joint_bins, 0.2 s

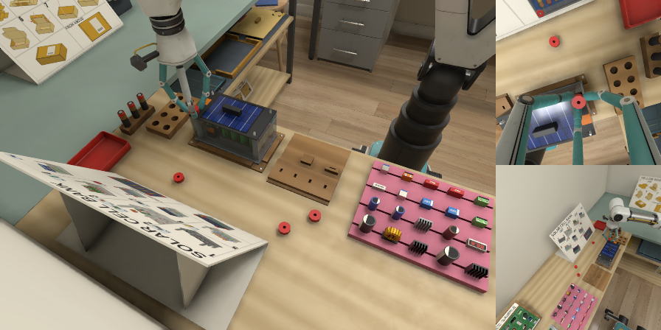R joints 69 86 -51 111 92 -102 164, 468 -533 930, 0 0 -100, -76 -65 0, 19, tips 0 -15 199, 13 9 199, -15 8 199. Torso joints 271. Base. Camera 872 -143 1409, -52 -32 -79, -45 89 -7

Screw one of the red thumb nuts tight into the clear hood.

127 128 129 128 128 127 76 9 128 116 132 143 134 134 113 138 134 128 128 128 128
